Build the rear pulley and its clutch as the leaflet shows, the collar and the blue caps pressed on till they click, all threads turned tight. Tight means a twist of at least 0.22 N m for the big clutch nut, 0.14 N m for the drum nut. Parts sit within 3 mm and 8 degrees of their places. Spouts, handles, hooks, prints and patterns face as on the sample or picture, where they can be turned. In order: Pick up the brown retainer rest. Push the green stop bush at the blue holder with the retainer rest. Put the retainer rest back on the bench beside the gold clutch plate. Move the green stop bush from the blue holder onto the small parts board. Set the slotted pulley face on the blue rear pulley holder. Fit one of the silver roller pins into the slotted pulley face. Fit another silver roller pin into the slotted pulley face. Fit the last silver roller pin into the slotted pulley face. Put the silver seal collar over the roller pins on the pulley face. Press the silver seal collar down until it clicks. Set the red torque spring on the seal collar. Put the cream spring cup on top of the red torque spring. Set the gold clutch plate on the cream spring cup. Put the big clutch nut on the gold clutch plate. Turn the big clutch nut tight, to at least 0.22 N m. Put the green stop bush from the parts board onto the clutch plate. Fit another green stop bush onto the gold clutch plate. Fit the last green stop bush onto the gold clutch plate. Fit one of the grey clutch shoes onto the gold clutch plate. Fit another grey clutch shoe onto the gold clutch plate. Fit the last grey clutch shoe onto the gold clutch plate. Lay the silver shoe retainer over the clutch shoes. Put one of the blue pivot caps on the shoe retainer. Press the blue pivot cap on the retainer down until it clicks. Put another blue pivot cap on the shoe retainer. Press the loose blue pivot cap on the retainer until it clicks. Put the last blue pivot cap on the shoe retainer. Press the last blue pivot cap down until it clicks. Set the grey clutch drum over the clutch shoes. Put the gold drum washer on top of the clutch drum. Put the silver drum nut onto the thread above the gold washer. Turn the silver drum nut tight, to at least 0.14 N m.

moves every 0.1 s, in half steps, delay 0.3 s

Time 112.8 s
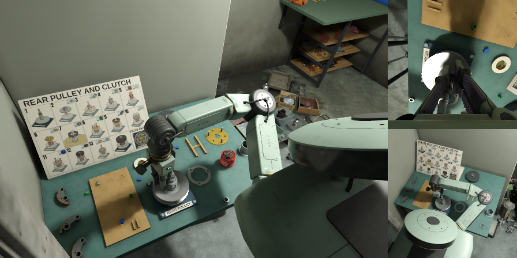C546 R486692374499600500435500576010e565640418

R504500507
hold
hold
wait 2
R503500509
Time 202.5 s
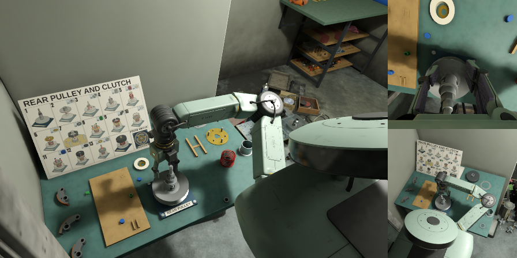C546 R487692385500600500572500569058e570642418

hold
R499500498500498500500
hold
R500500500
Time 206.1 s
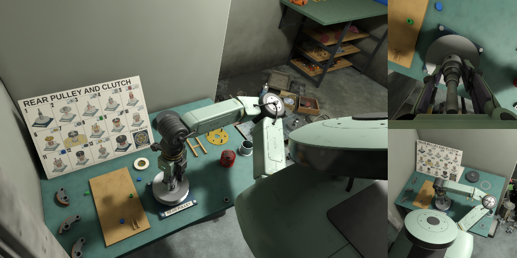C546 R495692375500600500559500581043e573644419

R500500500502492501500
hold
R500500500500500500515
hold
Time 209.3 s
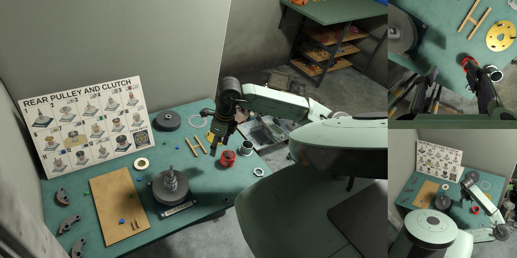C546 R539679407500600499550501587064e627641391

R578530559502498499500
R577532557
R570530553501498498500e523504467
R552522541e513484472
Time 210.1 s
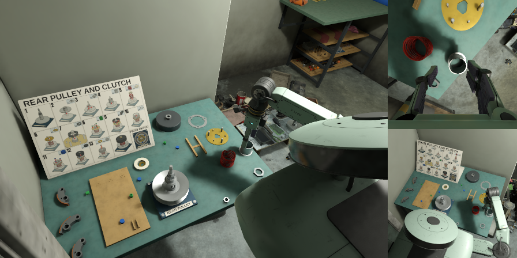C546 R571692431500600500547500588064e641645374

hold
R500500500
hold
hold
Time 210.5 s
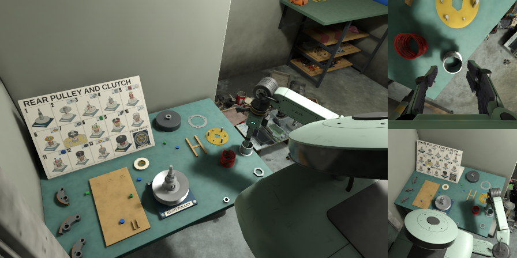C546 R572693431500600500547500588064e641645374

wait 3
R500506500
R500514500
R502524501
R502532501
R502532501500502500500
R500528500
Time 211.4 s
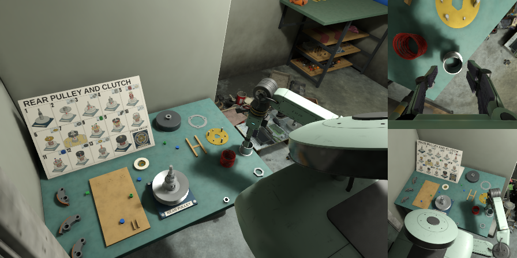C546 R572695431500600500547500588064e641647374

R500516500
R500506500
hold
R500502500
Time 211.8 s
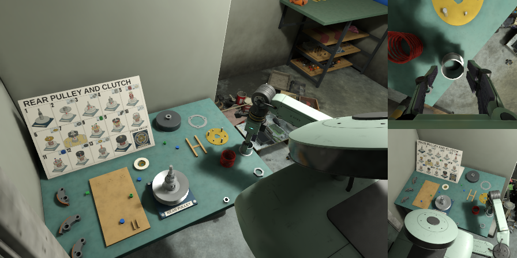C546 R572701432500600500547500588065e642650375

R500502500500500500472
R500500500
hold
hold
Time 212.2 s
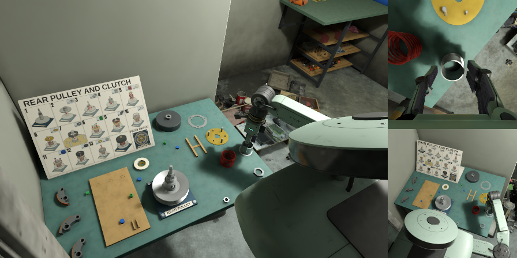C546 R572702432500600500547500588064e642650375

hold
hold
hold
hold
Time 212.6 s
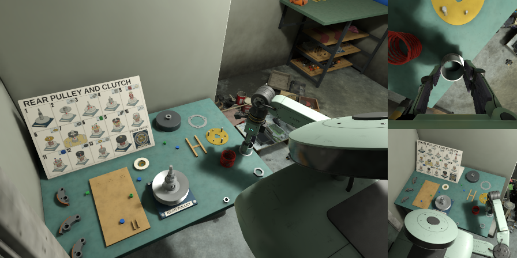C546 R572702432500600500547500588049e642650375

hold
hold
R499490498
R494476494
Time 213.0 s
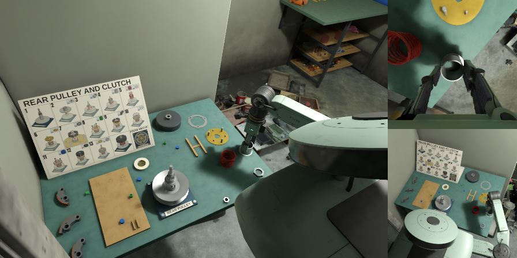C546 R572702432500600500547500588048e642650375

R479456485
R465440477
R450434466
R438436456
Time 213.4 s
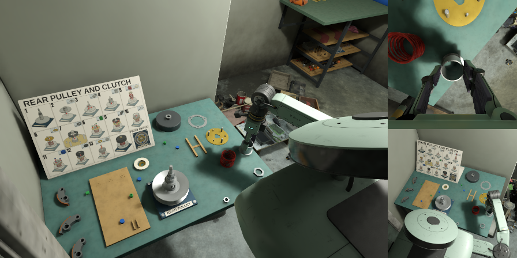C546 R570697430500600500547500588048e641647375

R430446449
R425454446
R423460445
R419462444e457482545
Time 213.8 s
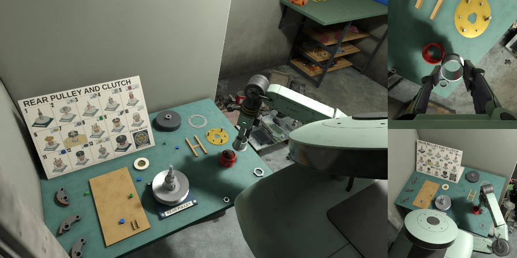C546 R557683421500600501547499588048e635637378

R419462444e451486552
R421464444e445472542
R420462442e435478549
R418462441e428482551
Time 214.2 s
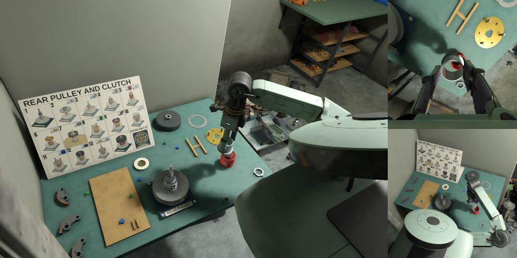C546 R540675408500600500547499588048e626631387

R419462444e419486553
R419460444e410492556
R421462444e406490548
R421464444e397490544
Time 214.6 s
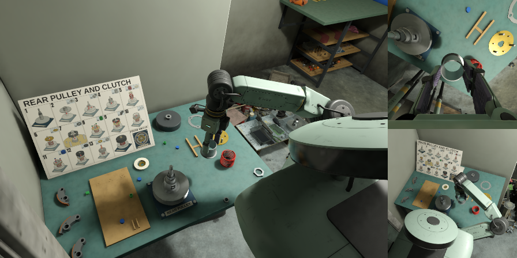C546 R522666395501600500547499588048e609626397

R421470444e401486530
R424478447e401492524
R440500458e421502520
R457522470e441518522
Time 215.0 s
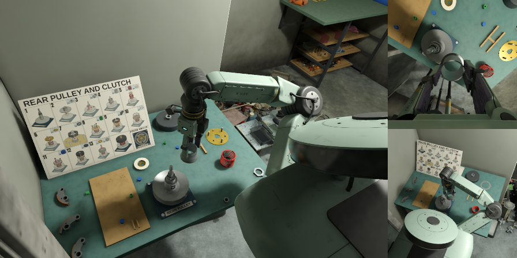C546 R504658383500600500547500588048e587623407

R479548485e466540527
R494566494e488544526
R498570499e501536517
R500564500
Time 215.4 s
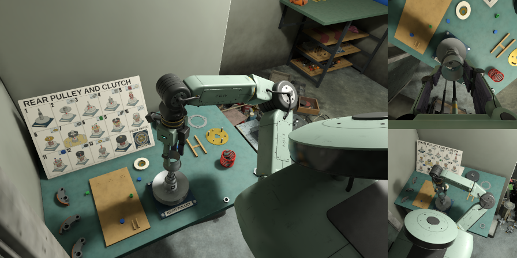C546 R494663376500600500547500588048e573626412

R502546501
R502528501
R500514500
hold
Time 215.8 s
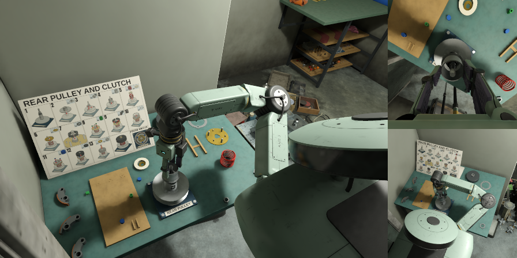C546 R494677376500600500547500588048e574633415

hold
hold
hold
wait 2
R502502501
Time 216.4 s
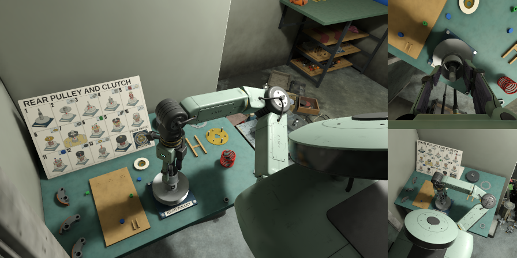C546 R494678376500600500547500588048e574634415

R502504501
R501508498
R501510498501498498500
R502508501
R500504500500500500500
hold
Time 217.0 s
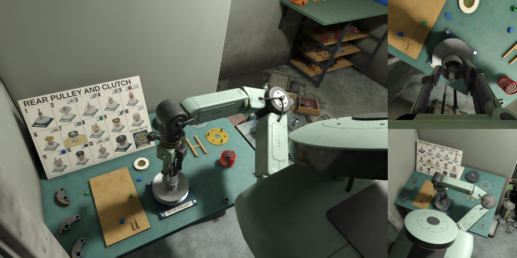C546 R494680376500600500547500588048e574634415

hold
hold
R502506501
R502514501
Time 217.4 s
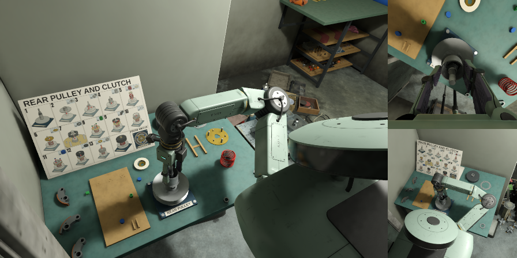C546 R494681376500600500547500588048e574634415

R500524500
R500532500
R500536500
R500528500
R500520500
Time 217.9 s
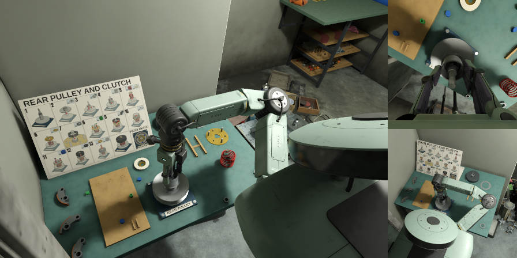C546 R494684376500600500547500588049e574636416

R500514500
R502512501
R502514501
hold
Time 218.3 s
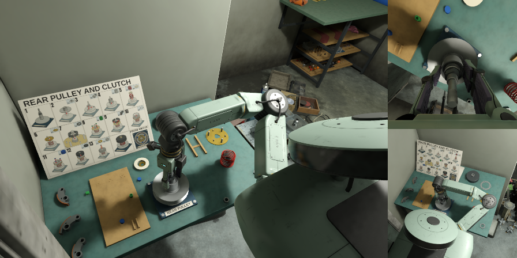C546 R494690376500600500547500588049e574638417

hold
R502516501
hold
hold
R502512501
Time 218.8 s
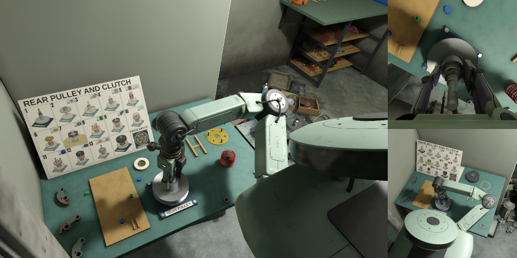C546 R494690376500600500547500588048e574638417

R502508501
R502504501
R502502501
hold
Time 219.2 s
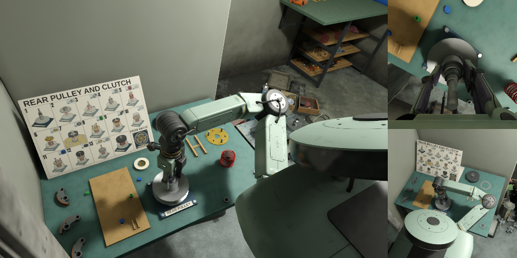C546 R494690376500600501547500588048e574638417

hold
R500500500
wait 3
R500500500500500500512
hold
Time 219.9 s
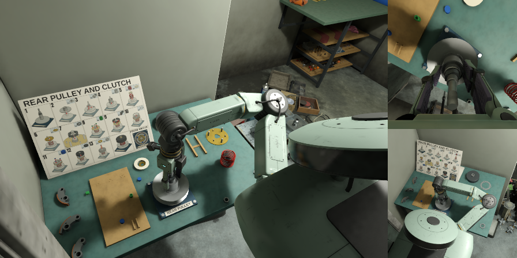C546 R494690376500600500547500588048e574638417

hold
hold
hold
hold
hold
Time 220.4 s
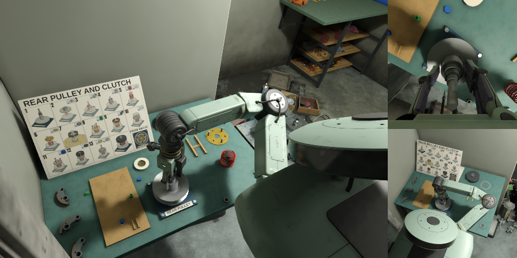C546 R494690376500600500547500588061e574638417

hold
R500496500
R500490500
R500482500
R502480501500500500484
R500486500
R500494500
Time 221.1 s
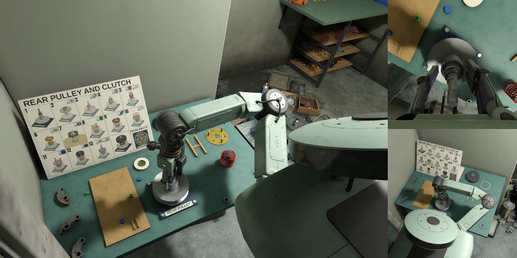C546 R494688376500600500547499588061e574637416

R500498500
hold
hold
R500504500
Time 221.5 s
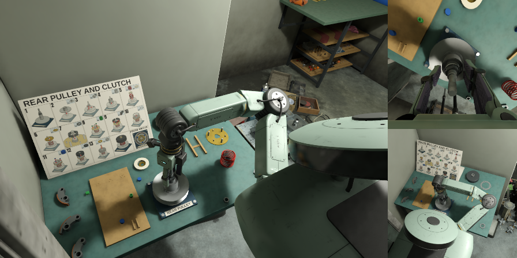C546 R494686376500600500547500588045e574636416

R500508500
R500512500
R500512500
R500516500
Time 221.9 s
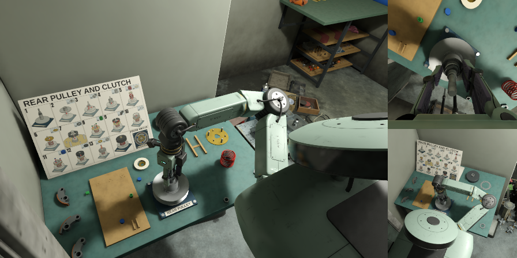C546 R494687376500600500547500588045e574636416

R500520500
hold
R500520500
hold
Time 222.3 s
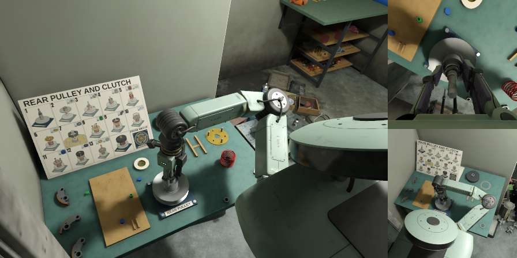C546 R494687376500600501547500588046e574636416

hold
R500526500
R500528500
R502528501
R502530501
hold
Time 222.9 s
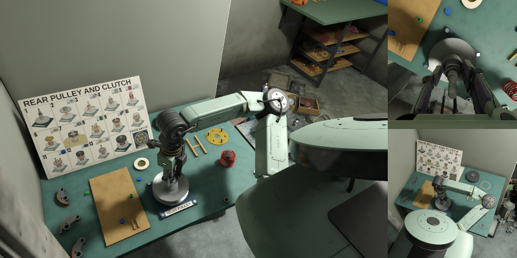C546 R494687376500600501547499588046e574636416

hold
R502526501
R502518501
R502504501
R502486501
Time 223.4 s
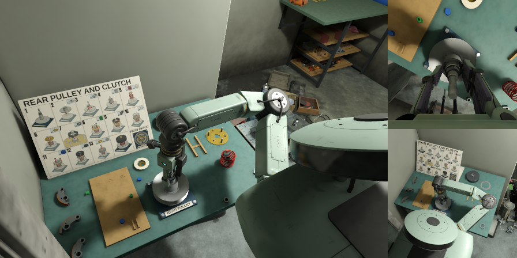C546 R494687376500600501547499588046e574636416

R500456500
R500428500
R500422500
R500450500
